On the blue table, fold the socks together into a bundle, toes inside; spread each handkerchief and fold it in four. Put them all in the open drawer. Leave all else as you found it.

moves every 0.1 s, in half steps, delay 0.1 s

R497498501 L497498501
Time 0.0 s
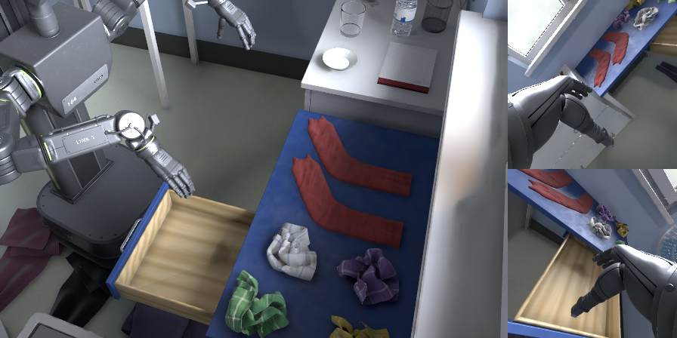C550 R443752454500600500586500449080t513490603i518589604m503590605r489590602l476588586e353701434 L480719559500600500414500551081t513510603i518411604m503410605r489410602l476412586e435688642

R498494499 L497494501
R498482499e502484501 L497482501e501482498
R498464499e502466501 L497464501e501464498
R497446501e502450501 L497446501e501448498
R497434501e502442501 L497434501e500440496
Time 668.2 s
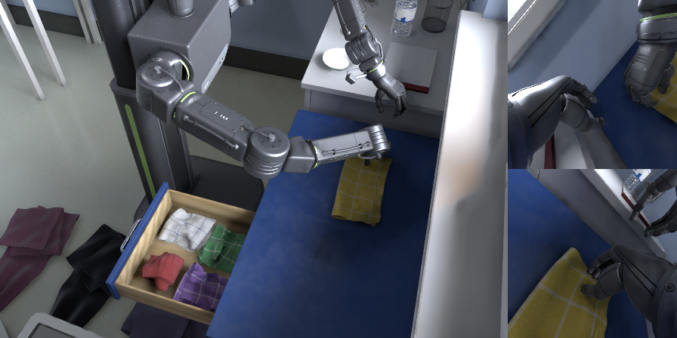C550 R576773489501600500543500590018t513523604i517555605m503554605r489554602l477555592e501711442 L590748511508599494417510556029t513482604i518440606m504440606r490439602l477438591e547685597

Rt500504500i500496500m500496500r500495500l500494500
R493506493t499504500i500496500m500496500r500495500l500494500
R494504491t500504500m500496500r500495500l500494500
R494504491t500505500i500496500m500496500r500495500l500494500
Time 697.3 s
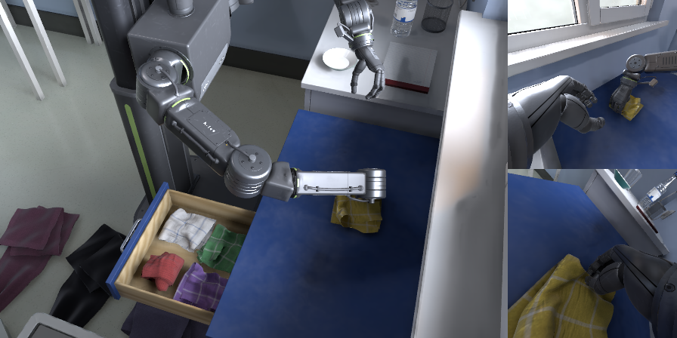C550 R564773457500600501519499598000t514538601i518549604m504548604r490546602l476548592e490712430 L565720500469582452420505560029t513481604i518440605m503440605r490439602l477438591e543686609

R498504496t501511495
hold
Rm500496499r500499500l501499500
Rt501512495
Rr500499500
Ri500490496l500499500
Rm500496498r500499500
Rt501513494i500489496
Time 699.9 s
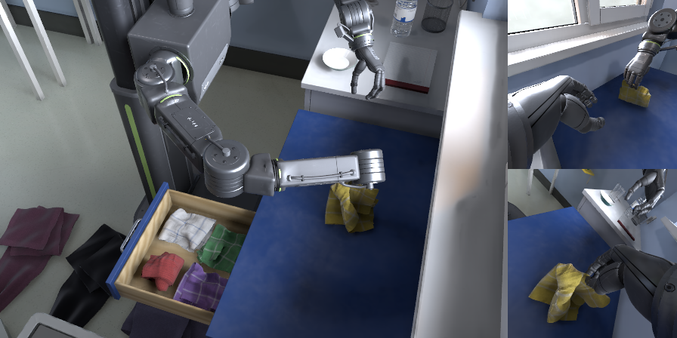C550 R556743444500600499523501597000t513538602i518548605m503547604r490543602l477545592e480695418 L565720500469582452420505560029t513481604i518440605m503440605r490439602l477438591e543686609

hold
hold
hold
hold
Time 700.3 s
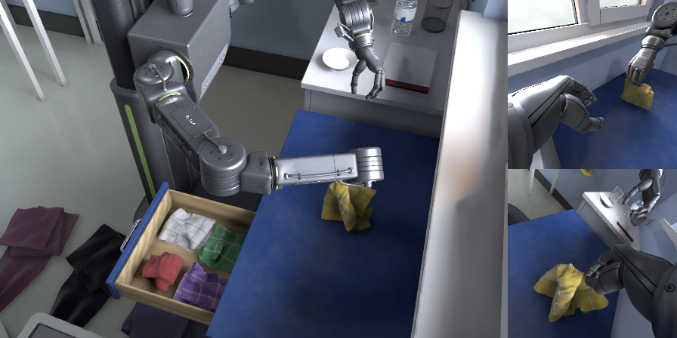C550 R555741443500600499523501597000t513538602i518548605m503547604r490543602l477545592e478693418 L566720500469582452420505560029t513481604i518440605m503440605r490439602l477438591e543686609

hold
hold
R479490496503502499500
R459480491
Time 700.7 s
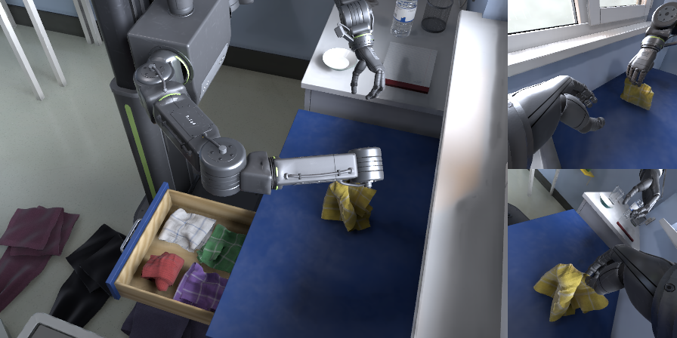C550 R554741443499600499523501597000t513538602i518548605m503547604r490543602l477545592e478693418 L566720500469582452420505560029t513481604i518440605m503440605r490439602l477438591e543686609

R429474482
R406474477501504498500
R390480472e395492457
R383488473e388494461
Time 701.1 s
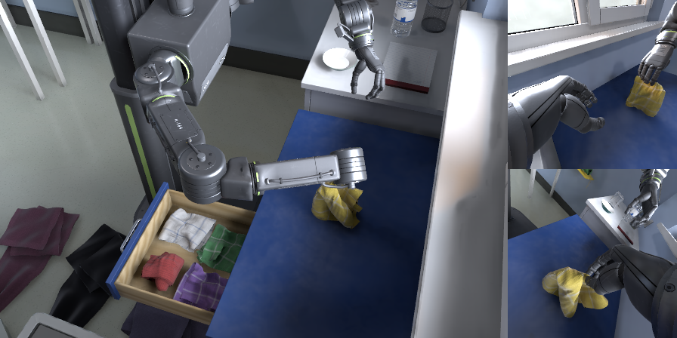C550 R543737440501600500525500597000t513538602i518548605m503547604r490543602l477545592e469692412 L566720500469582452420505560029t513481604i518440605m503440605r490439602l477438591e543686609

R380494473502502501500
R379496475
R377498474501502503500
R379498472
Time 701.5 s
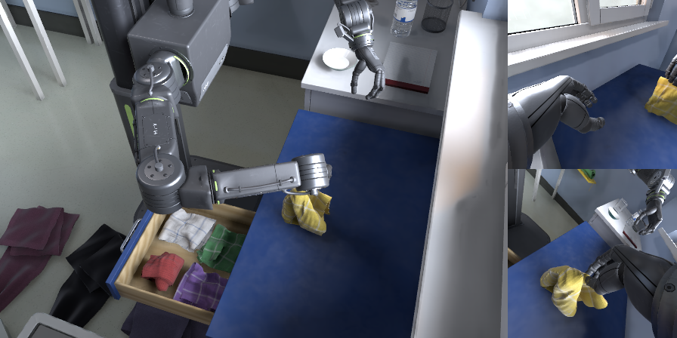C550 R524736435501600501526499597000t513538602i518548605m503547604r490543602l477545592e449692407 L565720500469582452420505560029t513481604i518440605m503440605r490439602l477438591e543686609

R380500470
R381500469
R383506465
R387514466
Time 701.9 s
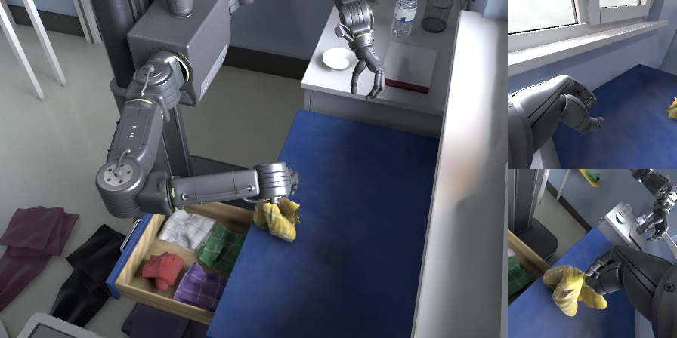C550 R505736430501600500527499596000t513538602i518548605m503547604r490543602l477545592e430694406 L565720500469582452420505560029t513481604i518440605m503440605r490439602l477438591e543686609

R401518467
R416520472e426496520 Le499500497
R429520475e440490522
R425526473e441484523 Le500498500
